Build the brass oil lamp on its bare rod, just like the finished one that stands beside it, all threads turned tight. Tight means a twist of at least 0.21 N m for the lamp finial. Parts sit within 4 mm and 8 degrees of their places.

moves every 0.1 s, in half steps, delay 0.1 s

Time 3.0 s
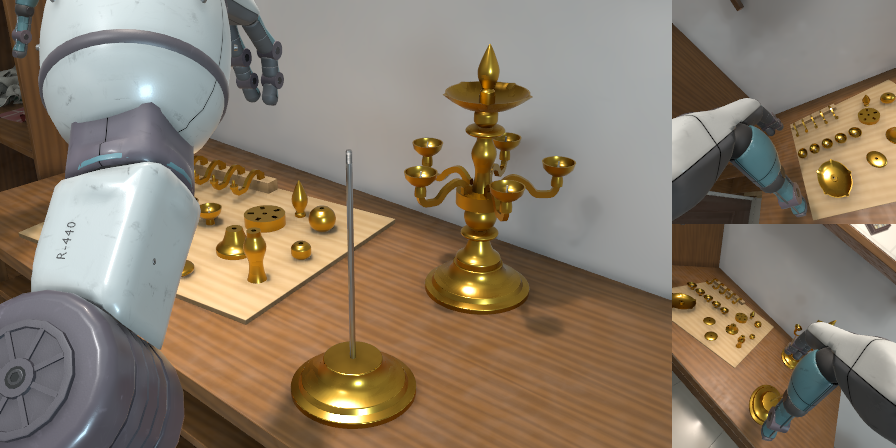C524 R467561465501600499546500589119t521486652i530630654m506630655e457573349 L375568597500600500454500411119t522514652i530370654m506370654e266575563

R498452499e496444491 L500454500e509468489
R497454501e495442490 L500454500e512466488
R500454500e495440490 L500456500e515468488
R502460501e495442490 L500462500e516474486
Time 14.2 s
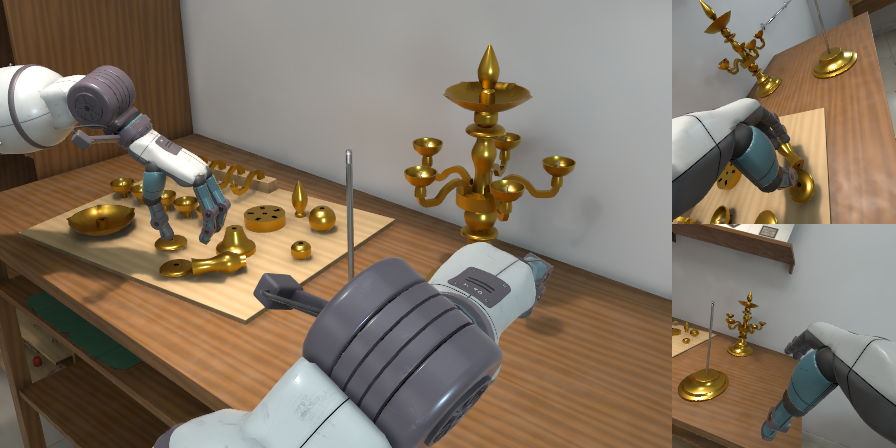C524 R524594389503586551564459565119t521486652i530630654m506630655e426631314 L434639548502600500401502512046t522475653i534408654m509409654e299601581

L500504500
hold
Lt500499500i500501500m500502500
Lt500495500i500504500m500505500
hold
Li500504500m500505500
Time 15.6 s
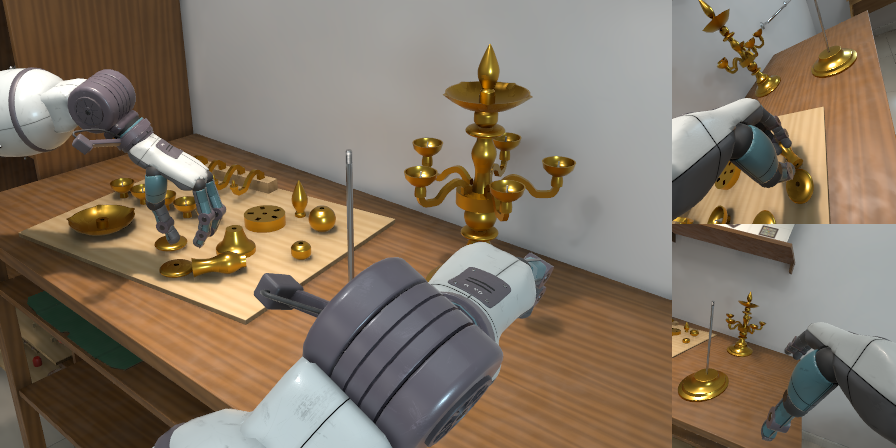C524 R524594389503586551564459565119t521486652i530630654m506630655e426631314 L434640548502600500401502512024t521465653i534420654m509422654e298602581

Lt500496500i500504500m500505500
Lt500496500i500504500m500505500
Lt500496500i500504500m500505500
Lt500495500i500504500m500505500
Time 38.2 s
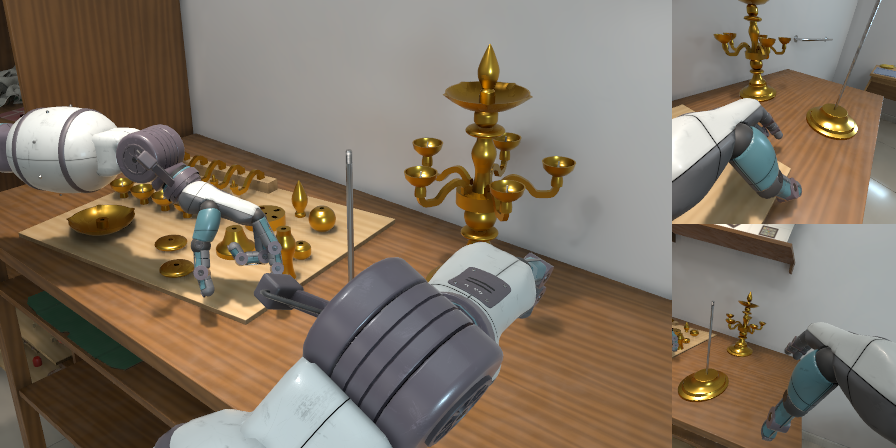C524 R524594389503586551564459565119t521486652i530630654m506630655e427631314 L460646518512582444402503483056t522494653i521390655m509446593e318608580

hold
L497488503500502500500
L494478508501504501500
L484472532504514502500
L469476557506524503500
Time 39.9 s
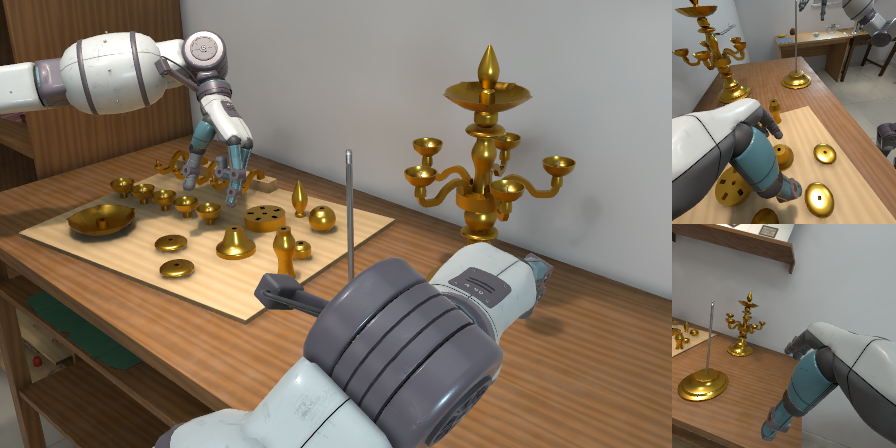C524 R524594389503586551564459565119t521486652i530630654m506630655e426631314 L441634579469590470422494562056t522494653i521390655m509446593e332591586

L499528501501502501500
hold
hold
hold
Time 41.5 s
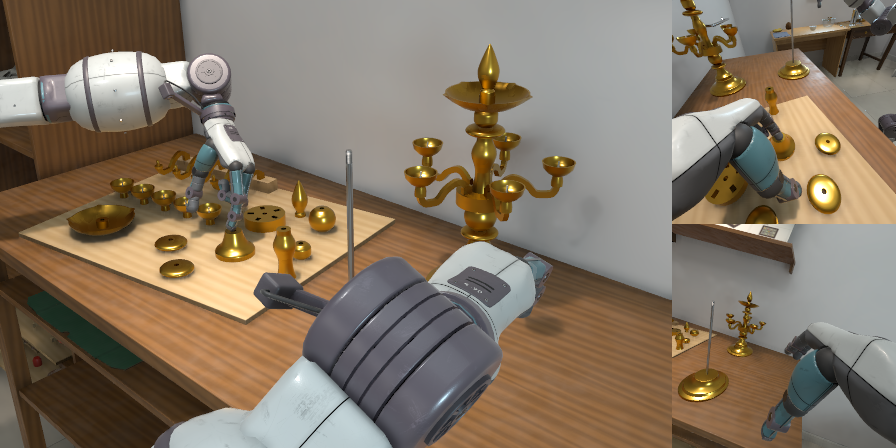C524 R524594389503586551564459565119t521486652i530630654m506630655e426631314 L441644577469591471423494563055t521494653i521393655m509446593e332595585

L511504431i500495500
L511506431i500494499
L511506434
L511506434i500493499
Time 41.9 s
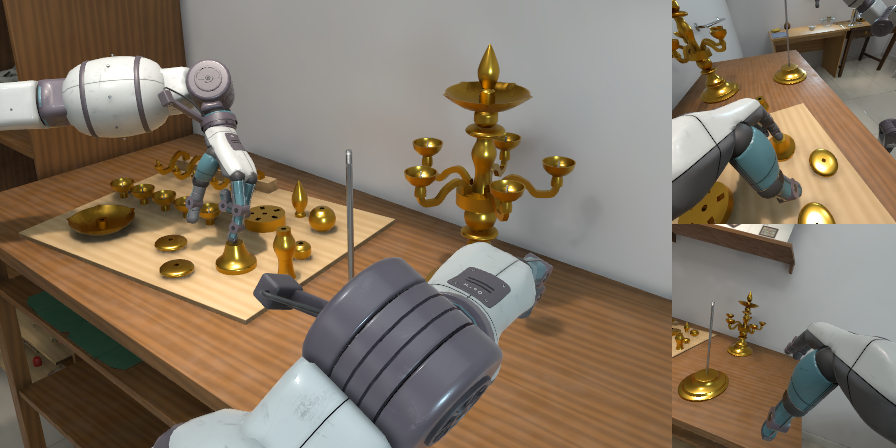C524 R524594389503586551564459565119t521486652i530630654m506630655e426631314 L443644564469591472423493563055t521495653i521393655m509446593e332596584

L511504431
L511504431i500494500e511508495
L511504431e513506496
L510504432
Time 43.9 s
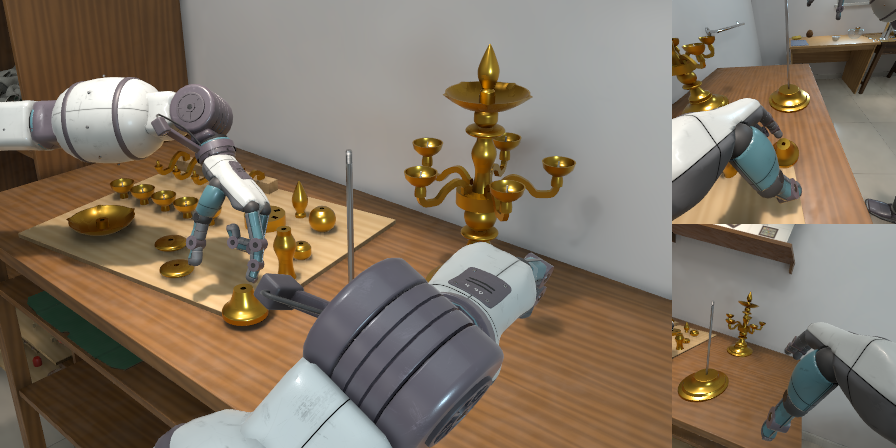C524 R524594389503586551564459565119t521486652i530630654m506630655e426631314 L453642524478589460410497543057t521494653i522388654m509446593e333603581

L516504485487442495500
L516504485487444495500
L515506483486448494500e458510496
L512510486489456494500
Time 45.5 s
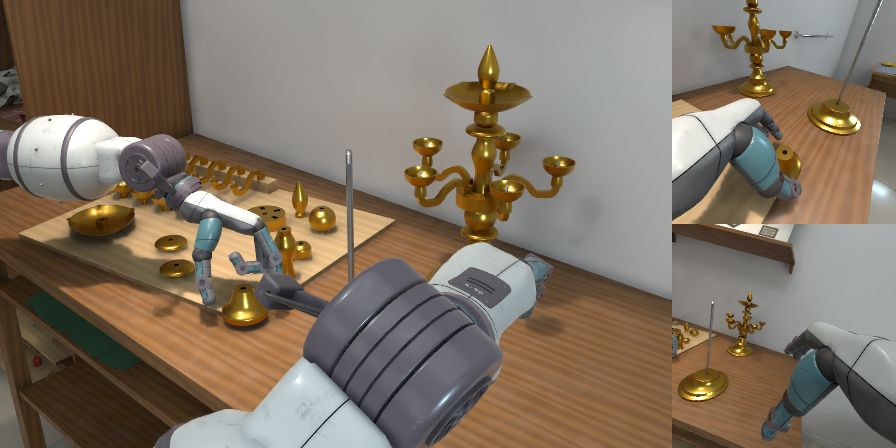C524 R524594389503586551564459565119t521486652i530630654m506630655e426631314 L460651518512582444402502482054t521493653i521392654m509446593e318611578

L500532500
L500518500
hold
hold
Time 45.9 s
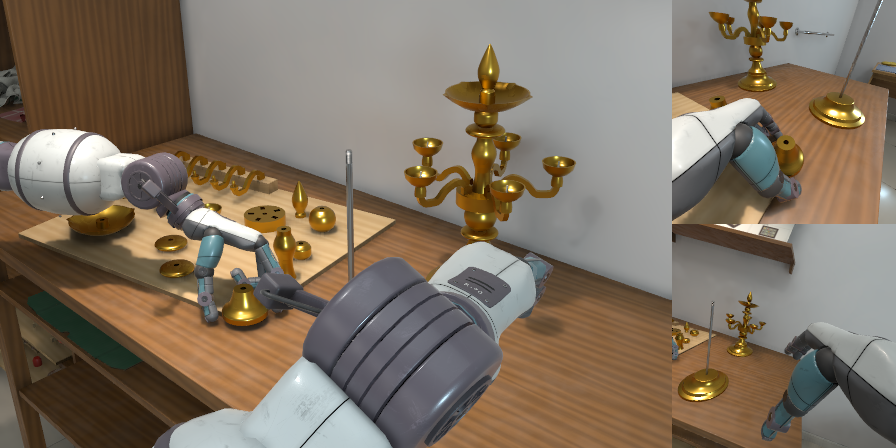C524 R524594389503586551564459565119t521486652i530630654m506630655e426631314 L460658518512582443402503482054t522493653i521392654m509446593e317613576

Lt499498500i500503500
Lt499495500i500507500
hold
Lt499495500i500506500
Lt499495500i500501500
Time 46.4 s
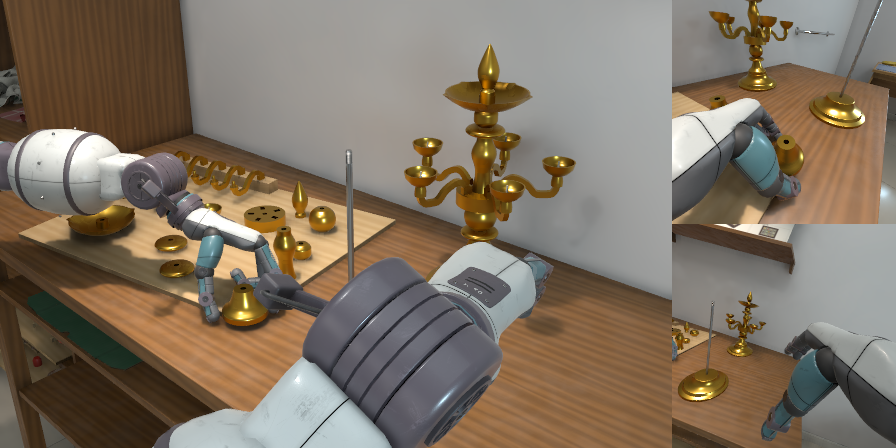C524 R524594389503586551564459565119t521486652i530630654m506630655e426631314 L460658518512582444402503482047t522489653i521397654m509446593e317613576

Lt499495500
Lt499495500
Lt499495500
Lt499500500
Lt500491500i501511500m500500498
Lt501481498i503521498m500501496
Lt501472496i503529496
Li503527496m500500496
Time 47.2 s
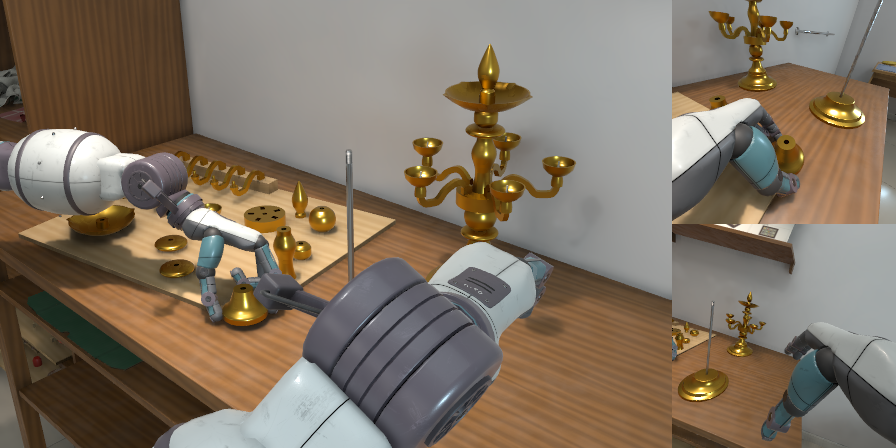C524 R524594389503586551564459565119t521486652i530630654m506630655e426631314 L460658518512582444402502482042t522485653i521399654m509446591e317613576

Lt501471495i504528496m500500496
Lm500500496
Lm500500496
Lm500500496
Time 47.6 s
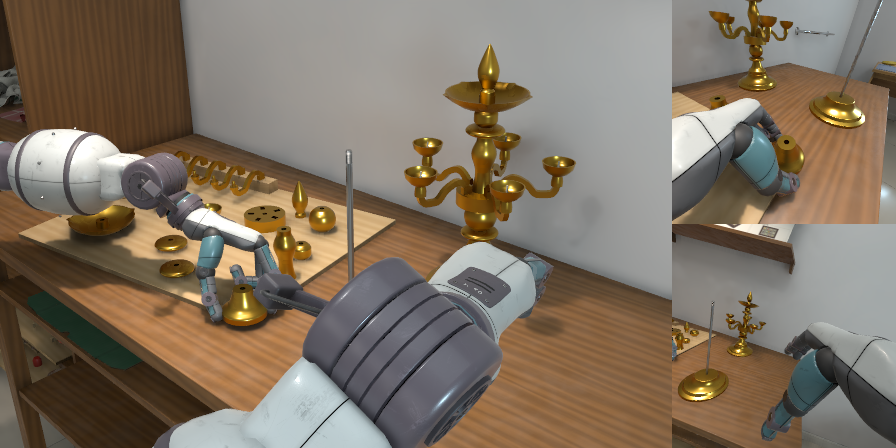C524 R524594389503586551564459565119t521486652i530630654m506630655e426631314 L460658518512582444402503482040t522484653i522400654m509446586e317613576

L500494500
L500486500m500500496
L498474504
L496466510
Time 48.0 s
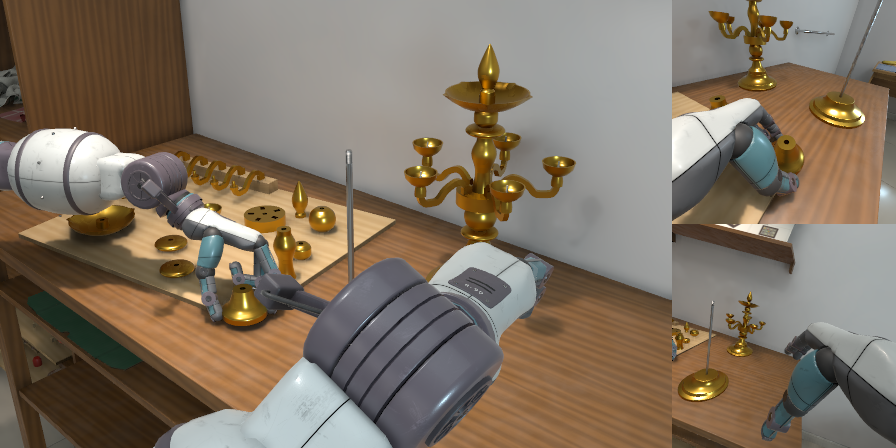C524 R524594389503586551564459565119t521486652i530630654m506630655e426631314 L460658518512582444402502482040t521484653i522400655m509446582e317613577

L487470524i503528495m500498498
L481476535
L481484538
L484490529
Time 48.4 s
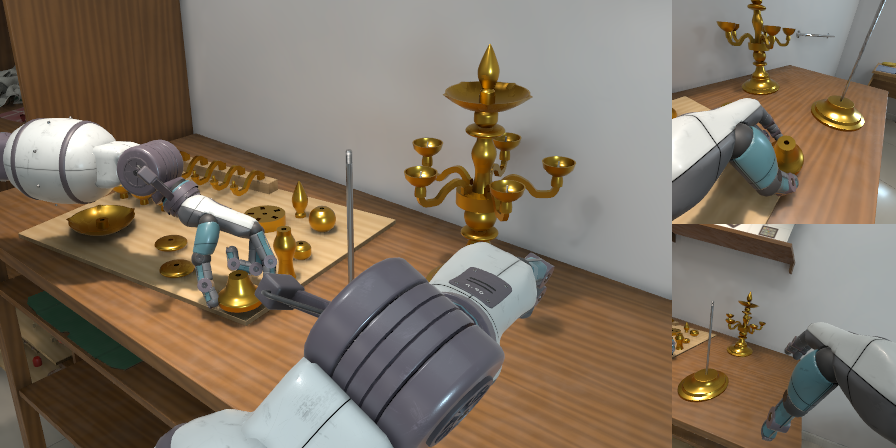C524 R524594389503586551564459565119t521486652i530630654m506630655e426631314 L458653522512582444402503482041t520484653i522400655m509445579e314609579

L490496515t504472495e489486508
Le497490506
hold
hold
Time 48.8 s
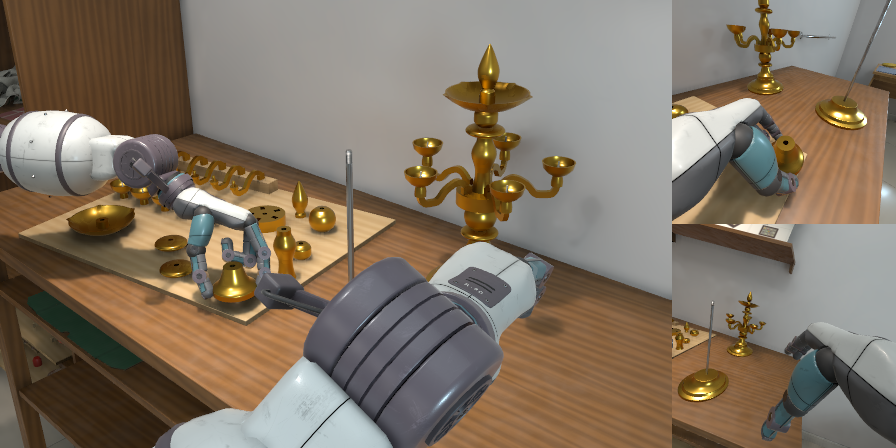C524 R524594389503586551564459565119t521486652i530630654m506630655e427631314 L456652526512582444402503482041t520484653i521400654m509444578e312606580

hold
hold
L500480500t505472495
L500460497
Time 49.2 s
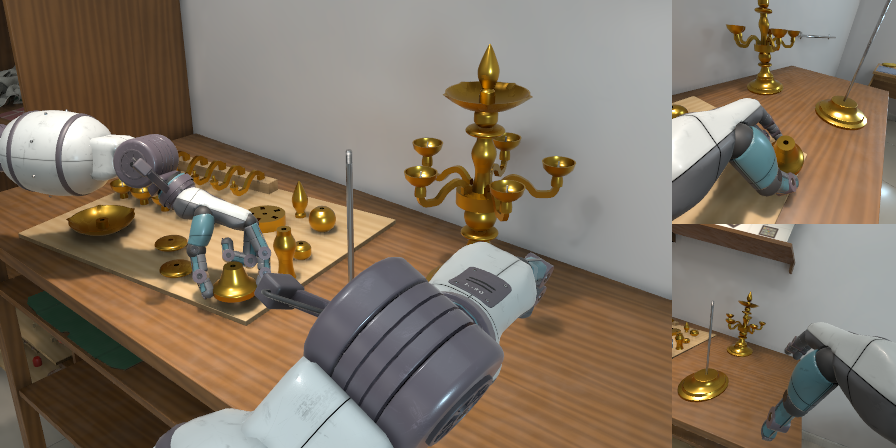C524 R524594389503586551564459565119t521486652i530630654m506630655e427631314 L456652526512582444402503482041t521484653i521400654m509444578e312606580

L510430487500504500500
L520412475500510500500
L535396464500514500500
L538396458501514501500e571480507
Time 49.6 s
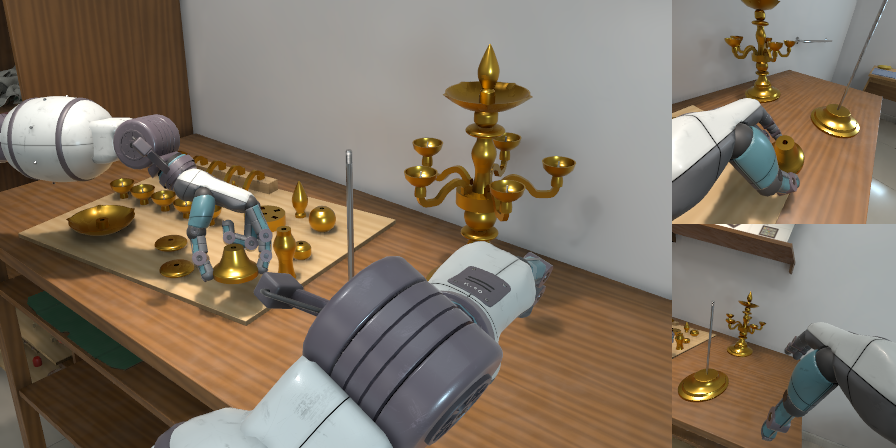C524 R524594389503586551564459565119t521486652i530630654m506630655e427631314 L458641523511582443401503485041t522484653i521400654m509444578e315604581

L539396457501516501500e578478506
L538396458500516500500e579478505
L538398458500516500500e582480502
L539396457500514500500e586476498
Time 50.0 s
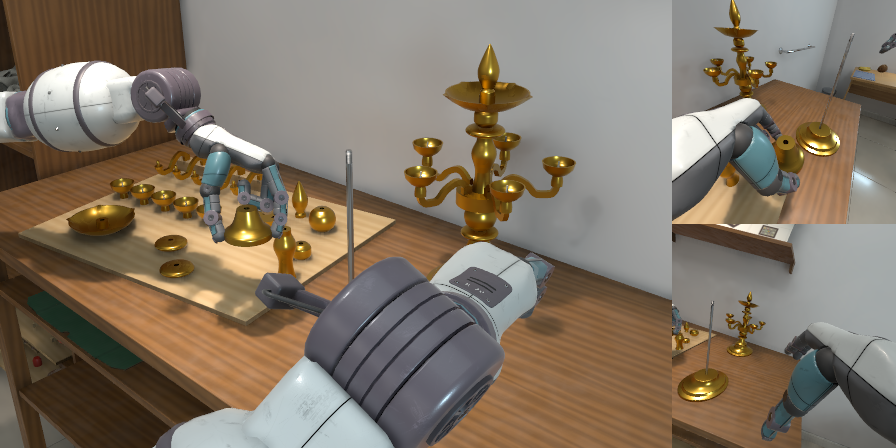C524 R524594389503586551564460565119t521486652i530630654m506630655e426631314 L465621515504582443400502496041t523484653i521400654m509444578e330600583

L542396454500516500500e591472493
L542400451500516500500e592470489
L545404449500516500500e597468485
L548406446500514500500e598464481
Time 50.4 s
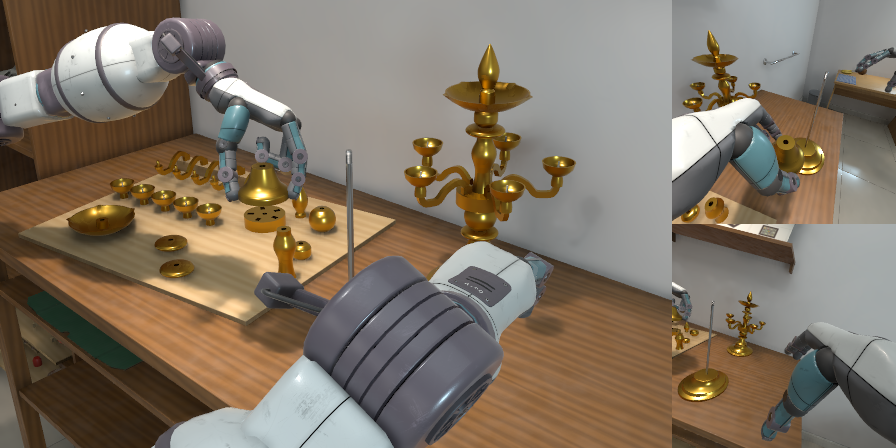C524 R524594389503586551564460565119t521486652i530630654m506630655e426631314 L473601506498582443400502507041t523484653i521400654m509444578e348595581

L551410443500514500500e601462475
L554414438500516500500e603462468
L558424433500516500500e606462460
L561432428500514500500e604462453
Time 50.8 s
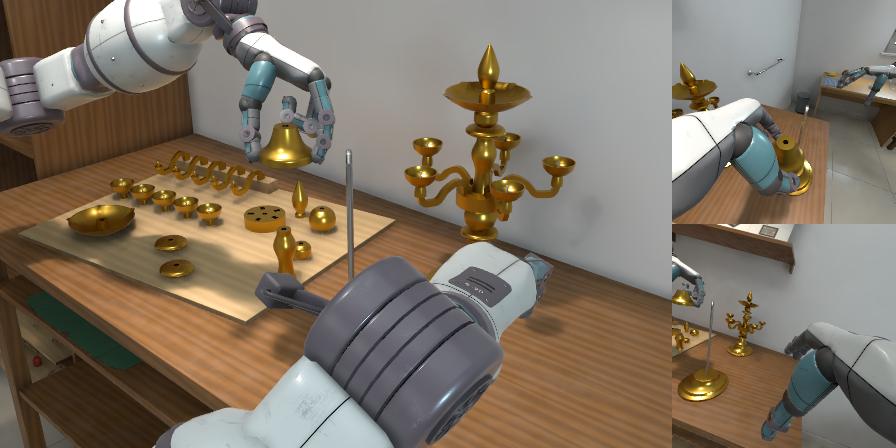C524 R524594389503586551564460565119t521486652i530630654m506630655e426631314 L483584494491582444402502517041t523484653i521400654m509444578e369588576

L565440424501514499500e602462447
L565446424501514499500e597462443
L558458433501512499500e582468447
L546474447500510500500e560478456
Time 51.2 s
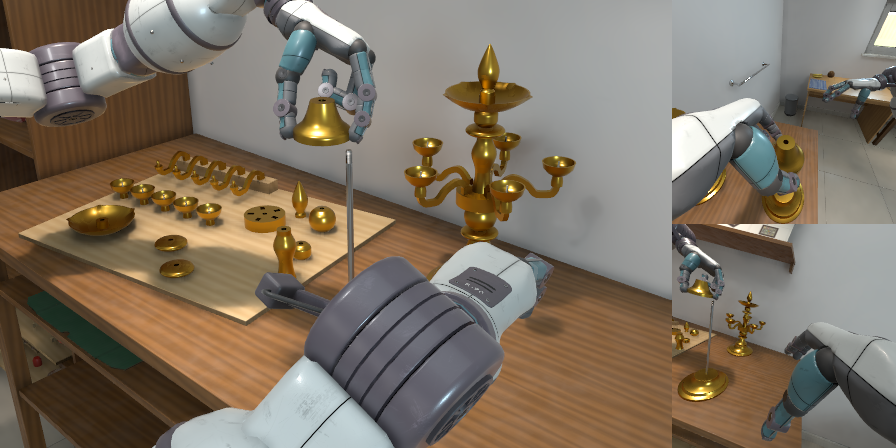C524 R524594389503586551564460565119t521486652i530630654m506630655e426630314 L496572480485582445404501528041t523484653i521400654m509444578e390581566

L526498469e532494475
L509516489e506510492
L499518501t501472495e493514501
L498508504e494508503
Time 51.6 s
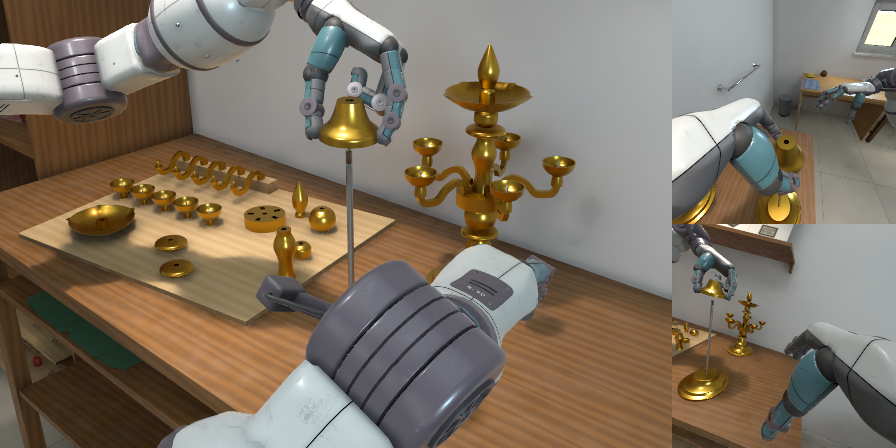C524 R524594389503586551564460565119t521486652i530630654m506630655e426631314 L502572472482583447405500533041t523484653i521400654m509444578e398579560

Le497502503
hold
L499494499
hold
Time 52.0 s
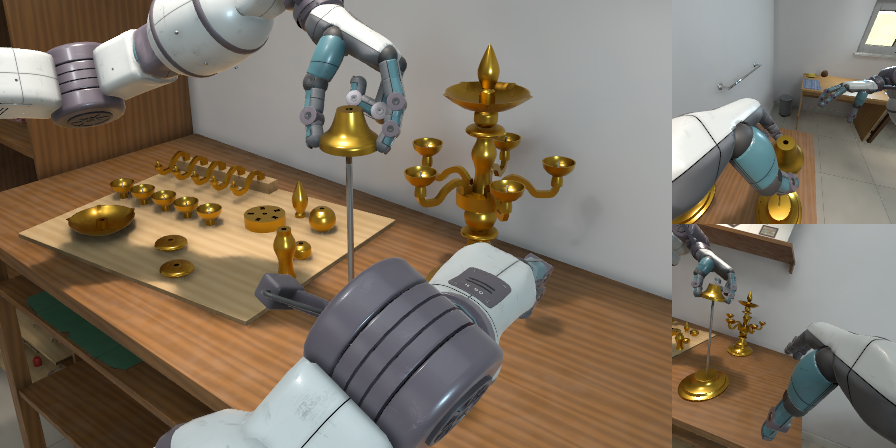C524 R524594389503586551564459565119t521486652i530630654m506630655e427631314 L502573472483582446405501532041t521484653i521400654m509444578e397580560

hold
hold
hold
hold
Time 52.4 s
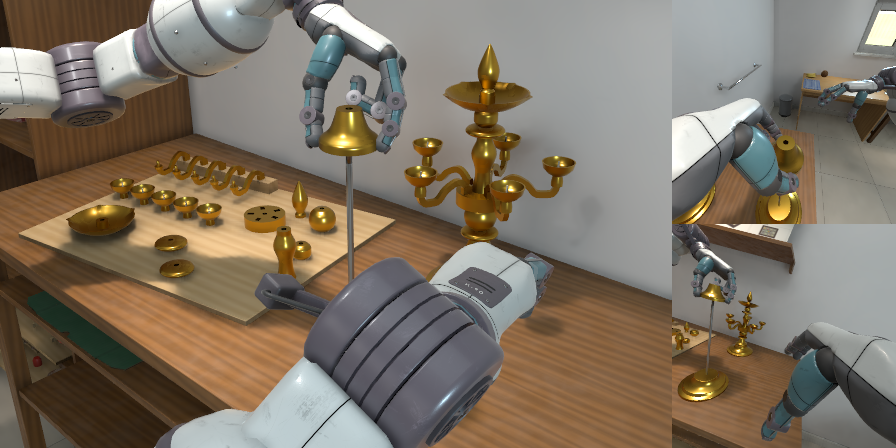C524 R524594389503586551564459565119t521486652i530630654m506630655e427631314 L502573472483582446405501532041t521484653i521400654m509444578e397580560

L497494500t504472495
hold
hold
hold
L499498501499500499500
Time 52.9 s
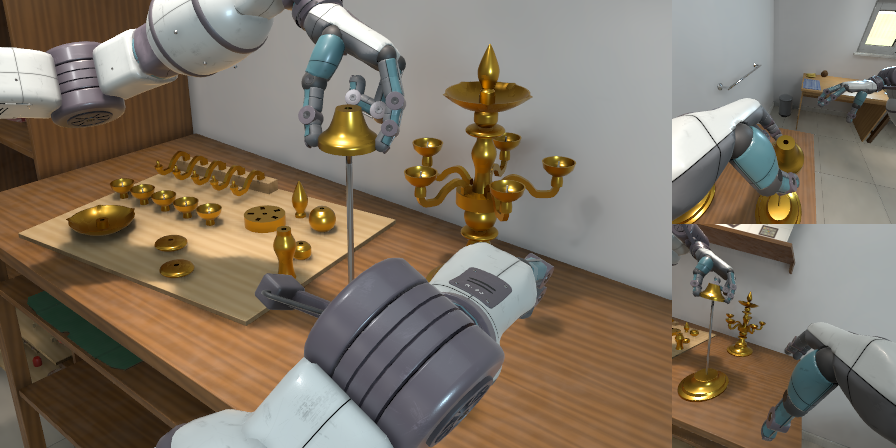C524 R524594389503586551564459565119t521486652i530630654m506630655e427631314 L502573472483582446405501532041t522484653i521400654m509444578e397580560

L499502501
L499502501500500497500
hold
L497498500
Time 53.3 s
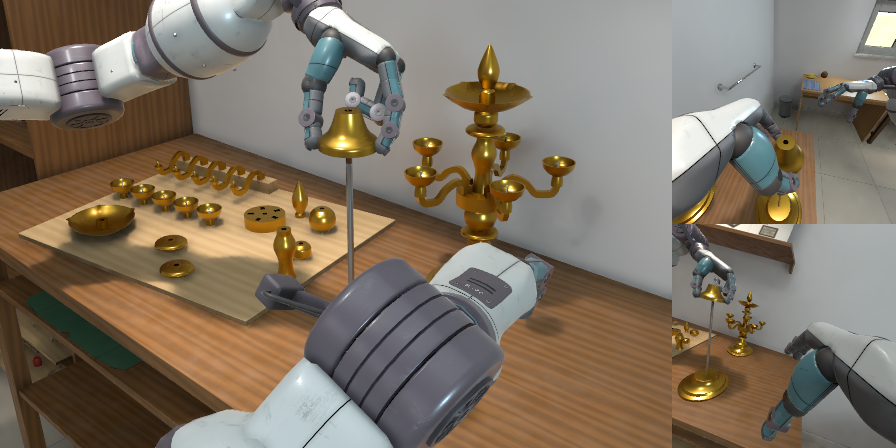C524 R524594389503586551564459565119t521486652i530630654m506630655e427631314 L502574472483582446405502532041t522484653i521400654m509444578e397581560

L499502501
L499506501
L499506501
L500502500
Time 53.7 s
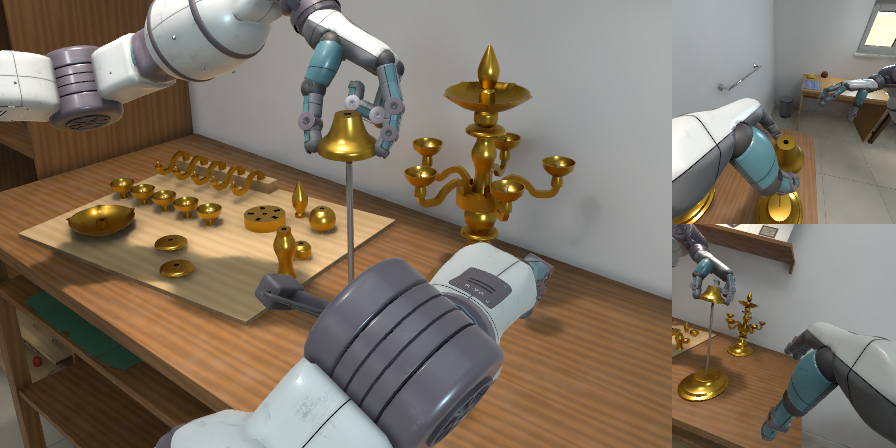C524 R524594389503586551564459565119t521486652i530630654m506630655e427631314 L502575472484583446405502532041t522484653i521400654m509444578e396582560

hold
hold
hold
L499504501
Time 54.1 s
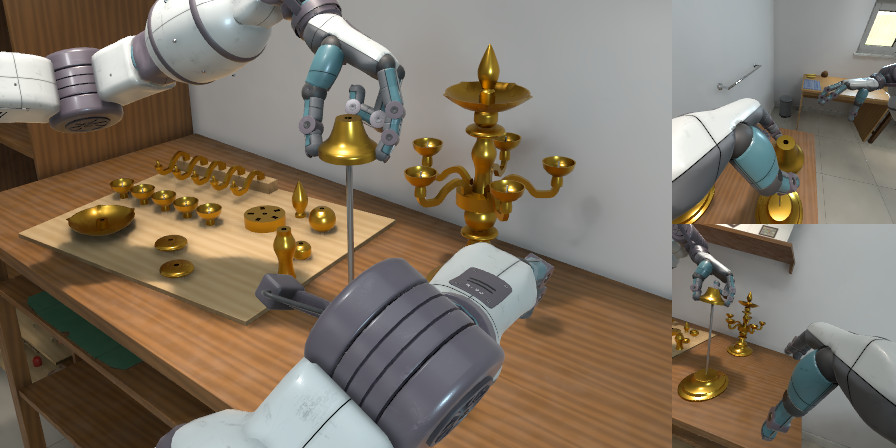C524 R524594389503586551564459565119t521486652i530630654m506630655e427631314 L502576472484583446405502532041t522484653i521400654m509444578e396582560

L499518501
L500546500499500499500
L500568500
L500596500e476548498
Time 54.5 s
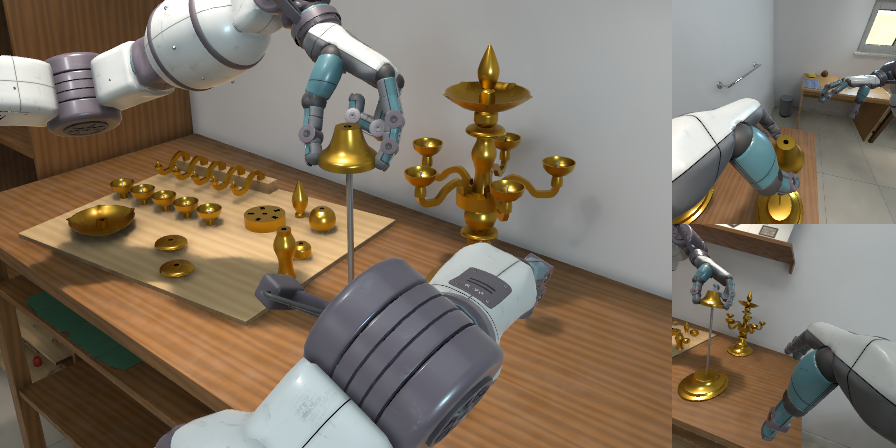C524 R524594389503586551564459565119t521486652i530630654m506630655e427631314 L502579472485582446405503532041t524484653i522400654m509444578e395585560

L500596500e476546498
L499594501e476546495
L497598500e477550494
L497596500e478546491
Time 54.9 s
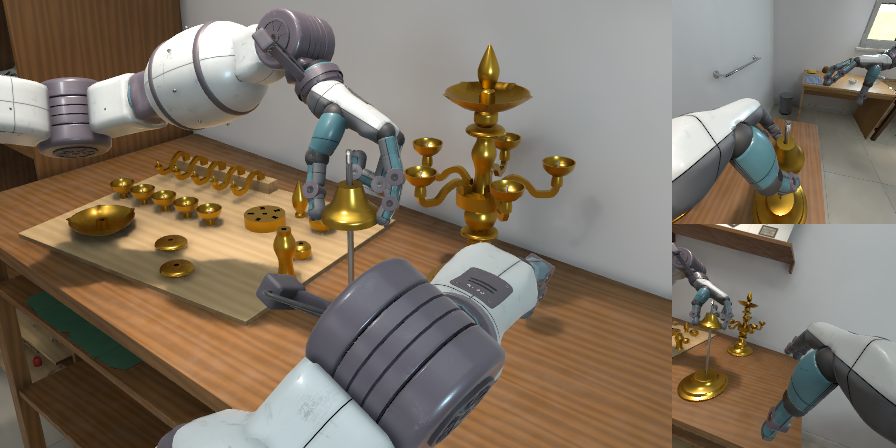C524 R524594389503586551564459565119t521486652i530630654m506630655e426631314 L502600472484582446405503532041t523484653i521400654m509444578e390595559

L499596501e479546490
L499594501e480544488
L499598501e480544488
L499596501e481542485
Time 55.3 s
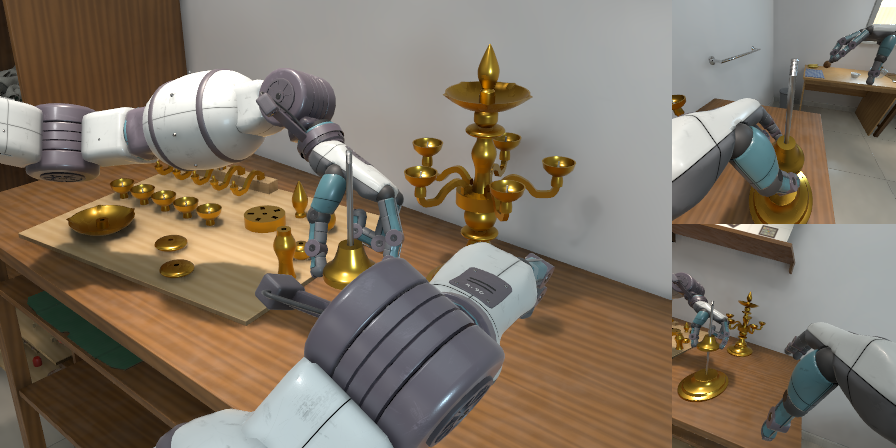C524 R524594389503586551564459565119t521486652i530630654m506630655e426631314 L502620472484582446405503532041t523484653i521400654m509444578e386604557

L499594501e482540484
L497586500e485536484
L499574501e488530487
L499550501
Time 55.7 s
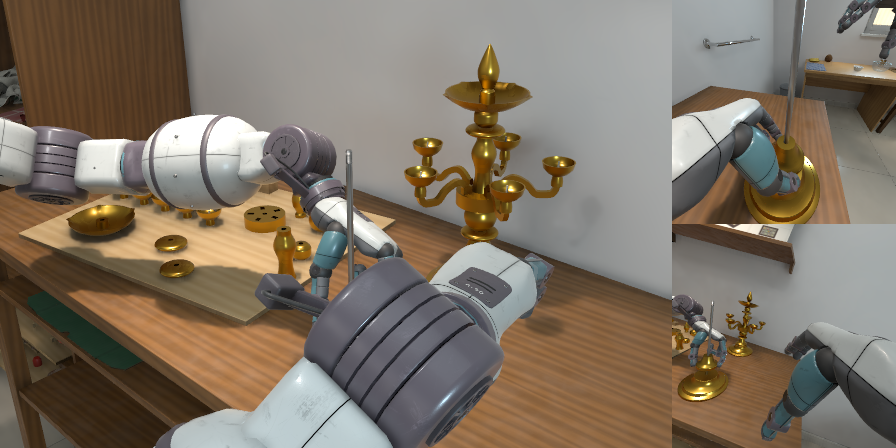C524 R524594389503586551564459565119t521486652i530630654m506630655e426631314 L502639472484582446405503532041t523484653i521400654m509444578e382613554

L499530499t501478497i502521497
L499508499t500493500i500507500
Lt500501500i500499500
hold
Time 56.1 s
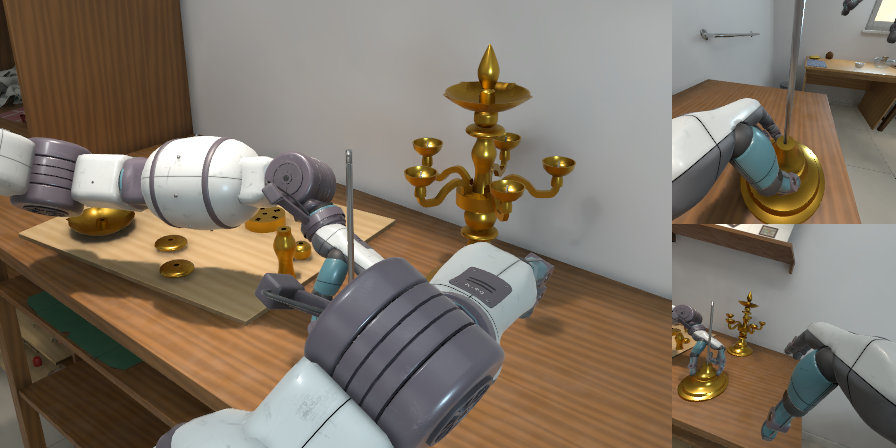C524 R524594389503586551564459565119t521486652i530630654m506630655e426631314 L502647472484582446405503532042t523484653i521400654m509444578e381616552

Lt500501500i501500500
Lt500501500i501500500
Lt500503500i500498500
Lt499507500i500494500m500501504
Lt499509500i500491500m500500507
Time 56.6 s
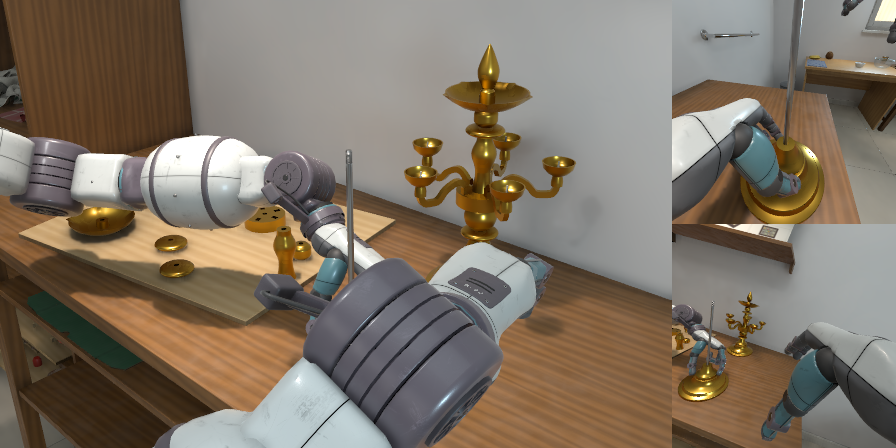C524 R524594389503586551564459565119t521486652i530630654m506630655e426631314 L502647472484582446405503532047t523488653i521397654m509444579e381616553

Lt499505500i500494500m500500507
Li500498500m500500508
Li500501500m500500507
Lm500501506
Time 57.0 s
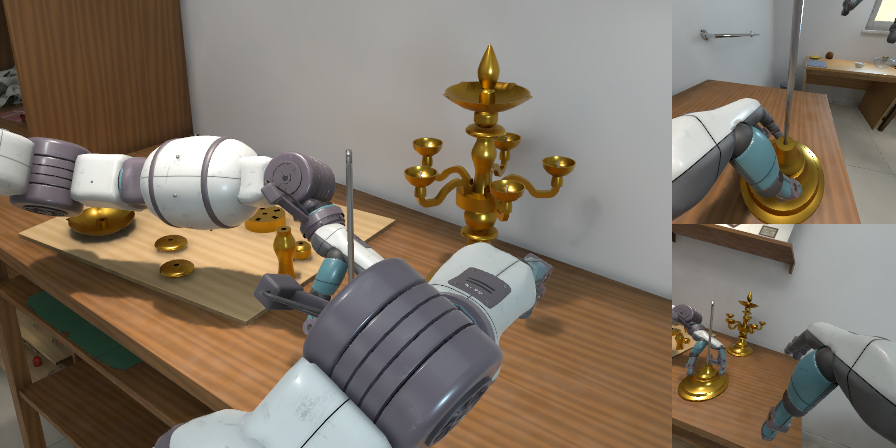C524 R524594389503586551564459565119t521486652i530630654m506630655e426631314 L502647472484582446405503532056t522494653i521390654m509445588e381616553

hold
hold
Lm500500501
hold
L501500501
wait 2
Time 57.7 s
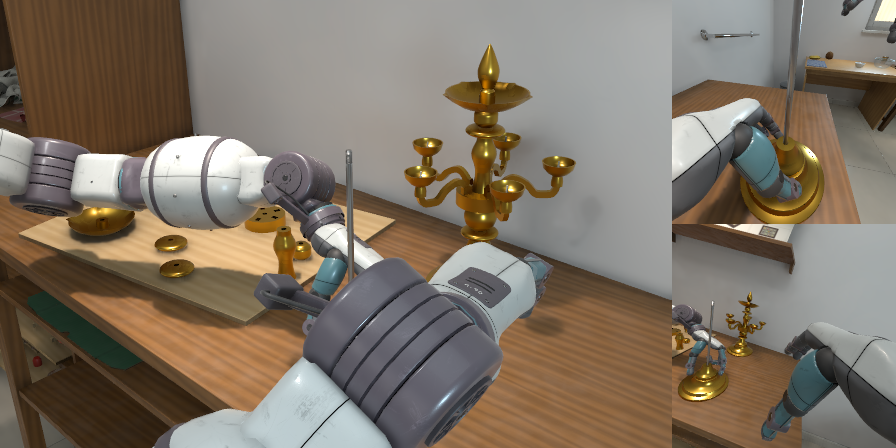C524 R524594389503586551564459565119t521486652i530630654m506630655e426631314 L502647472484582446405503532055t522494653i521391654m509446593e381616553

hold
L504496510
L509488521
L516478543
L520472553
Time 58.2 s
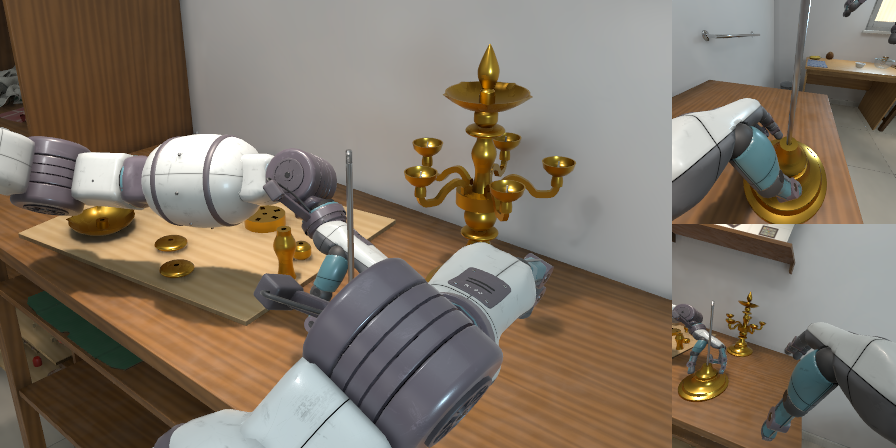C524 R524594389503586551564459565119t521486652i530630654m506630655e426631314 L503646474484582445405503532055t522494653i521391654m509446593e381615553

L517474550
L513482534
L507492516
hold
